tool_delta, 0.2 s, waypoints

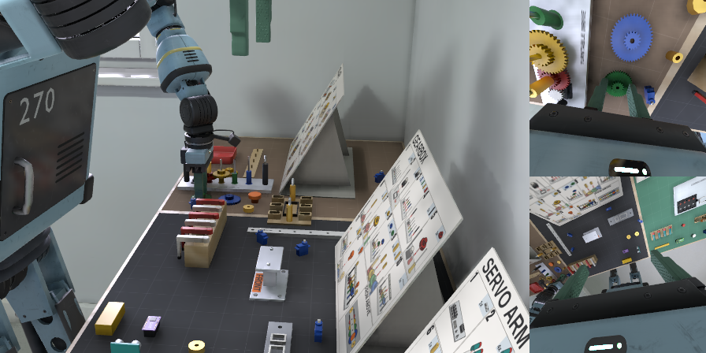R -16 121 857, 0 100 0, -24 0 -97, 110. L -157 579 1446, -1 100 1, -10 1 -100, 35. Base. Camera 600, 0 35 94, 100 0 0

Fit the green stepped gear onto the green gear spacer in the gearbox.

R500500500 L500500500500500500473
